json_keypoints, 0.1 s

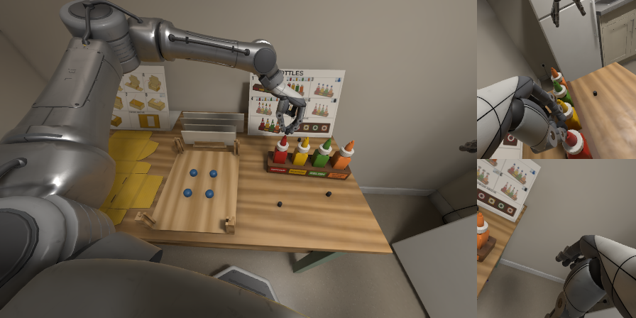R 538 -439 247, 0 0 -100, 100 0 0, 104, tips 9 -10 133, 25 112 135, 6 113 135, -11 113 131. L 594 13 197, -19 -7 -98, -36 93 0, 3, tips 17 -39 133, 26 -63 136, 6 -54 134, -11 -47 60. Base. Camera 129 24 533, 62 22 -75, 33 -94 0
{"right": {"points": [538.5, -438.9, 367.3, 476.4, -439.0, 247.4, 600.1, -438.9, 247.2], "thumb": [8.8, -10.0, 133.1], "index": [24.9, 112.2, 134.9], "middle": [6.5, 112.7, 135.3], "ring": [-11.4, 113.1, 131.3]}, "left": {"points": [617.4, 21.4, 314.8, 590.3, 23.3, 197.3, 598.4, 1.9, 197.3], "thumb": [16.8, -39.4, 133.4], "index": [26.3, -63.2, 135.5], "middle": [6.3, -53.8, 134.3], "ring": [-10.7, -46.8, 60.3]}, "base": [0.0, 0.0, 0.000]}

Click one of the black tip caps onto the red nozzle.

{"right": {"points": [538.5, -439.4, 367.1, 476.4, -439.4, 247.2, 600.1, -439.3, 246.9], "middle": [6.5, 112.7, 135.4]}, "left": {"points": [617.1, 20.8, 314.0, 590.7, 21.5, 196.5, 597.8, 2.8, 196.5], "thumb": [14.8, -50.5, 129.4], "index": [23.7, -52.9, 131.8], "middle": [7.3, -53.8, 134.3], "ring": [-10.6, -46.8, 60.3]}, "base": [0.1, 0.0, 0.000]}
